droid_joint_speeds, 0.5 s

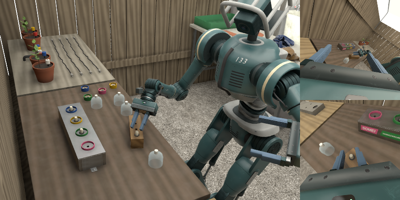R joints 17 19 -22 115 -144 68 -9, 508 -74 96, 60 55 -58, 67 -74 -1, 32. L joints -9 53 55 103 -51 82 -28, 368 434 359, 63 -78 -7, -72 -61 32, 110. Torso joints 399. Base. Camera 925 881 825, -39 -78 -50, -90 42 4

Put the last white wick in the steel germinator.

[-0.04, 0.00, -0.01, -0.04, -0.01, -0.07, -0.03, 0.70, 0.00, 0.00, 0.00, 0.00, 0.00, 0.00, 0.00, 0.00, 0.000, 0.000, 0.000, 0.000]
